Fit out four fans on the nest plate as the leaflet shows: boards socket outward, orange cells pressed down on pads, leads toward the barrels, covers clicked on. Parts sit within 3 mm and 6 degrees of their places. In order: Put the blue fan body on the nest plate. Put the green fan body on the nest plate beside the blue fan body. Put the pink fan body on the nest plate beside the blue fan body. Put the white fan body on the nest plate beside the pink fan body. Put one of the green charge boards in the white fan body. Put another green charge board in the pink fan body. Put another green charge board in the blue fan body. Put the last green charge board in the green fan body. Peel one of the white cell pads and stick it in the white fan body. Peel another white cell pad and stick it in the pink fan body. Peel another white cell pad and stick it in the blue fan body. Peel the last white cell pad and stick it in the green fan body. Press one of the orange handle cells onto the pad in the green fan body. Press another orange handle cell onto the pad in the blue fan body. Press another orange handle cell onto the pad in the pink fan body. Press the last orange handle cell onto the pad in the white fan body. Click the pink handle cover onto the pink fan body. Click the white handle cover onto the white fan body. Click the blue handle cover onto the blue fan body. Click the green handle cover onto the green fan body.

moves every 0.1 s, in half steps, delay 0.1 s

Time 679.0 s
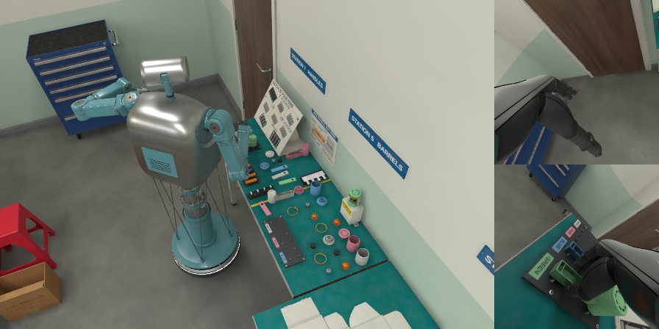C545 R460874662505600502468500595019t514528624i521562625m504563625e462833568 L316822715500600500460500409096t515512623i521394624m504394625e262771636

R500512500
R500512500
R500508500
hold
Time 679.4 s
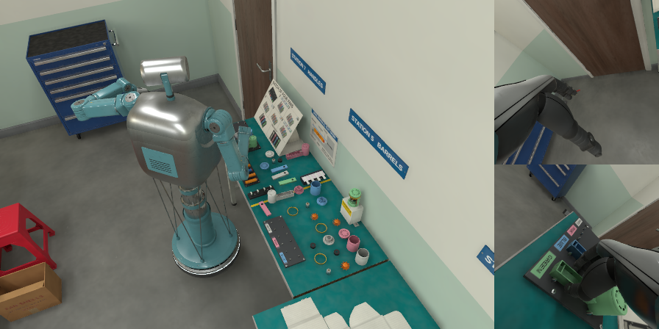C545 R460876662505600502468499595019t514528624i521561625m504563625e462833568 L316822715500600500460500409096t515512623i521394624m504394625e262771636

R500506500
hold
R500500500
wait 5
Rt501511497i500493498m500496499
Rt500501500i500499500m500499500
Rt500499500i500501500m500501500
Rt500499500i500502500m500502500
Rt500499500i500502500m500502500
Rt500498500i500503500m500503500
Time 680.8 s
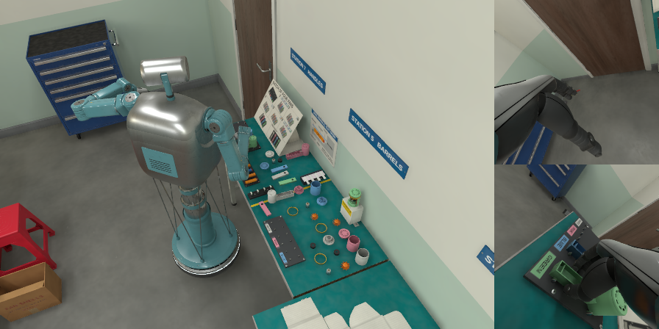C545 R460876662505600502468500595024t514526624i521564625m504565625e462833568 L316822715500600500460500409096t515512623i521394624m504394625e262771636

Rt500492500i500509500m500508500
Rt501494500
Rt501497500
hold
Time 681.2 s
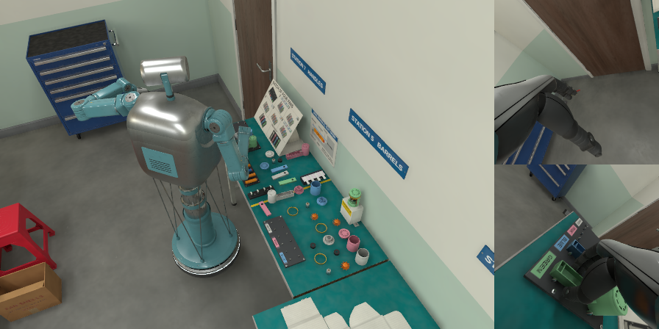C545 R460876662505600502468500595038t515520624i521572625m504572625e462833568 L316822715500600500460500409096t515512623i521394624m504394625e262771636

R500494500m500501500
R500482500
R503466497t500498500i500502500m500502500
R509450495501500502500m500502500
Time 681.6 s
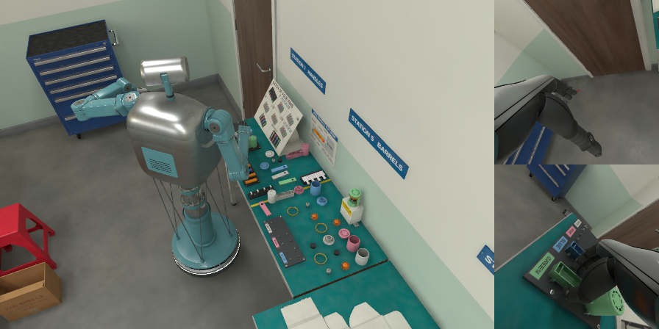C545 R460872662505600502468499595038t515520624i521573625m504574625e463833568 L316822715500600500460500409096t515512623i521394624m504394625e262771636

R525442483504500502500i500502500
R552440465507500505500
R576452450507500505500
R589472441507500505500e544468438
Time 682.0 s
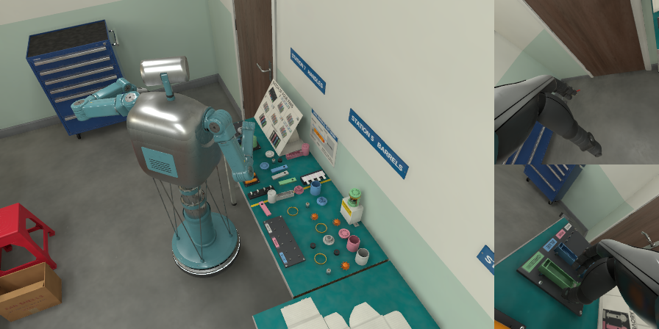C545 R470860655503600507468495595042t515519624i521575625m504575625e471829561 L316822715500600500459500409096t515512623i521394624m504394625e262771636

R594488440507500505500e537466436
R596496440505500503500e537462442
R599500443505500503500e535462451
R601500449505500503500e532466464
